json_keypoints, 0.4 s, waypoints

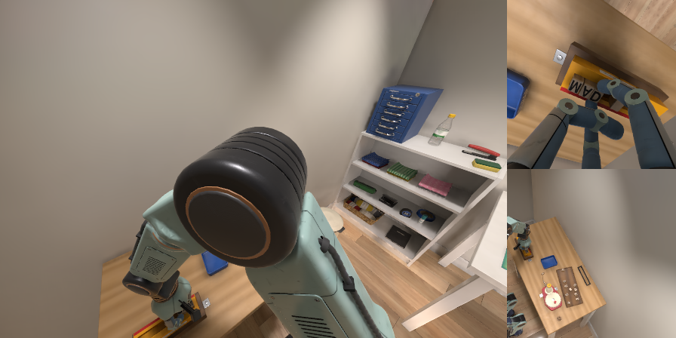R 313 241 76, 1 -2 -100, 4 100 -2, 28, tips 0 28 102, 16 8 149, -17 9 149. Base. Camera 48 161 707, 68 -46 -57, -56 -83 0
{"arm": {"points": [312.0, 243.3, 195.7, 312.1, 217.5, 76.1, 314.1, 265.1, 75.4], "thumb": [0.0, 28.4, 101.6], "index": [16.1, 8.3, 149.4], "middle": [-16.7, 9.2, 149.5]}, "base": [0.0, 0.0, 0.000]}

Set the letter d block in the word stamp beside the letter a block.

{"arm": {"points": [312.1, 243.4, 195.7, 312.1, 214.5, 76.2, 314.2, 268.2, 75.3], "thumb": [0.0, 28.3, 101.3], "index": [20.8, 11.3, 149.4], "middle": [-19.7, 11.1, 149.5]}}
